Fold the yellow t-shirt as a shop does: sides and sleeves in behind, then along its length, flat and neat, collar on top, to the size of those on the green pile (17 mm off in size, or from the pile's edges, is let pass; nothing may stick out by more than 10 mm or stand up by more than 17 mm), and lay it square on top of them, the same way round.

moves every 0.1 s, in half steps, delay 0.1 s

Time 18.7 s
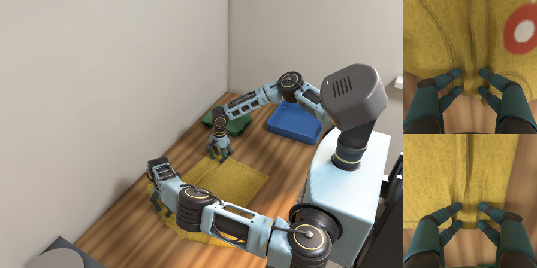C540 R509745504500600500420500561029t518477631i519523631m481523631r481477631e578656501 L456745434500600500580500439030t519523631i519477630m481477631r481523630e489664370

Rt500511497i500483495m500484495r500516495 Lt500484495i500525491m500525491r500475491
R500504500t500520492i500470488m500472488r500528488 L500504498t500472488i500540479m500541478r500460479
Rt500522490i500467483m500468484r500532484 Lt500471485i500541473m500541473r500459473
Rt500515494i500479489m500479490r500521490 L502500498t500481491i500527483m500529482r500471482
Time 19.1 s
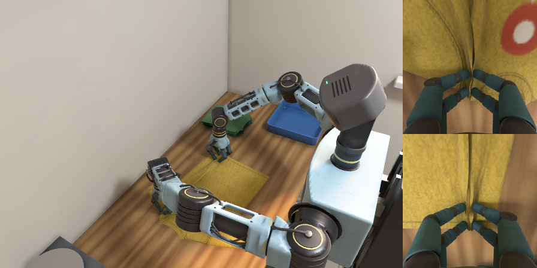C540 R509745504500600499420500561002t518489627i519507626m481510627r481490627e578656501 L456746434500600499579499439001t519511627i519493625m481492626r481509626e489664370

R503500496t500507498i500490496m500487495r500513495 L503502496t500486495i500520490m500522489r500479489
Rt500503500i500496499m500493498r500507498 Lt500492498i500512495m500514494r500486494
R502502498t500501501i500499501m500496500r500504500 Lt500495499i500508498m500509497r500491497
R502504498t500500501i500501501m500498500r500501500 Lt500497500i500504500m500505499r500495499
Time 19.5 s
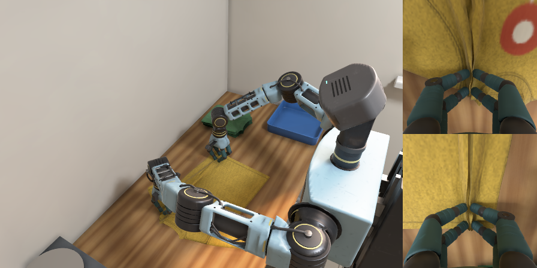C540 R509745504500600500420500561003t518489629i519508628m481510628r481490628e578656501 L456745434500600500580500439002t519511628i519493627m481492628r481509628e489664370

Rt500499501i500502502m500500501r500500501 L502506498t500499501i500501501m500502500r500498500
Rt500499501i500502502m500501501r500499501 Lt500500501i500499501m500500501r500499501
Rt500498501i500503501m500502501r500498501 Li500498501m500499501r500500501
Ri500502501m500502501 L502506498t500501501i500498501r500501501
Rt500497501i500504501m500503501r500497501 Lt500503501i500496501m500497501r500503501
Rt500498501i500500501m500501501r500499501 Lt500504502i500494503m500495502r500505502
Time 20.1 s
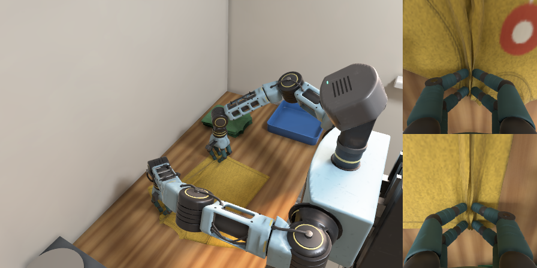C540 R509745504500600500421500561007t518488629i519511629m481511629r481489629e578656501 L456745434500600500580500439005t518511629i519490629m481490629r481510629e489664370

Rt500503499i500493498m500494498r500507498 Li500494504m500494503r500506503
Rt500509497i500485494m500486494r500514494 Lt500504502i500495502m500496502r500505502
Rt500511496i500483492m500483492r500517492 L501506496t500499500i500503499m500504499r500496499
R500504500t500516492i500477486m500475486r500525486 Lt500491497i500514494m500516494r500485494
Rt500518491i500473483m500472483r500528483 L500506498t500483492i500525487m500526486r500474486
